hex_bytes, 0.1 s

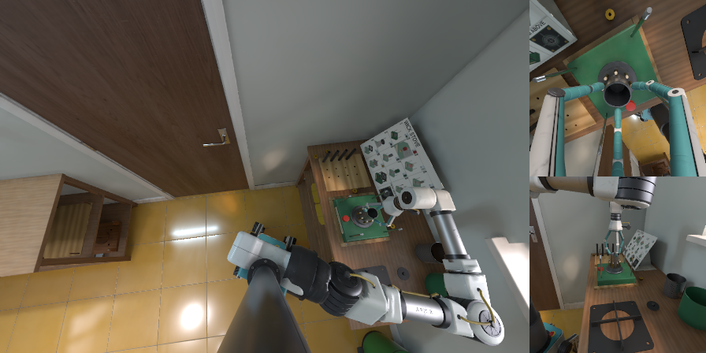R 540 957 183, 0 100 0, -77 0 -63, 61, tips 0 -36 200, 32 18 199, -32 19 199. Base. Camera 1137, -1 93 37, 100 1 0

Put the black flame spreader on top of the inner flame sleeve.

8FA81E7A07FB7FD7E4C6A80082C8007E37ED80181C7F0801800800800
